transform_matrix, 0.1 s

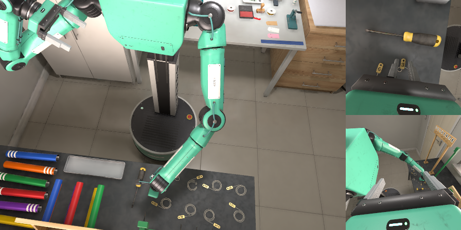R 336 -170 762, 5 85 -53, 99 2 13, 110. L 634 108 37, -2 -26 -96, -100 5 1, 26. Camera 852 269 1343, -45 -10 -89, -21 98 0
right matrix: -0.117 0.992 0.053 0.336 0.528 0.017 0.849 -0.170 0.841 0.127 -0.525 0.762; gripper: 0.110
left matrix: -0.044 -0.999 -0.023 0.634 -0.964 0.049 -0.263 0.108 0.263 0.010 -0.965 0.037; gripper: 0.026

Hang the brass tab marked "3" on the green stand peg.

right matrix: -0.118 0.992 0.053 0.336 0.528 0.017 0.849 -0.170 0.841 0.128 -0.526 0.762
left matrix: -0.045 -0.999 -0.021 0.634 -0.964 0.049 -0.262 0.107 0.262 0.008 -0.965 0.023
